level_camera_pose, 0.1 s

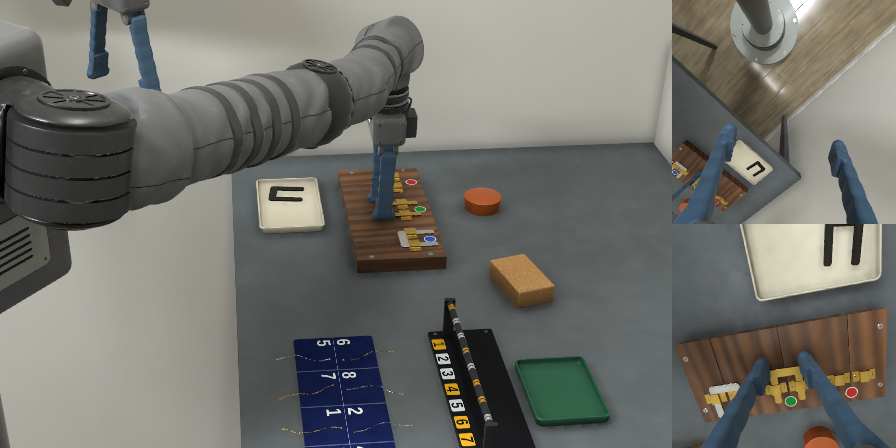R 75 834 1504, -2 100 0, -9 0 100, 39. L -295 625 1467, 0 100 0, -68 0 74, 124. Camera 1672, 0 50 86, 100 -1 0
R519709626498600500491500600039 L426656617500600500432500574124

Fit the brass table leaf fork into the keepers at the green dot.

R522709626500600500491500600030
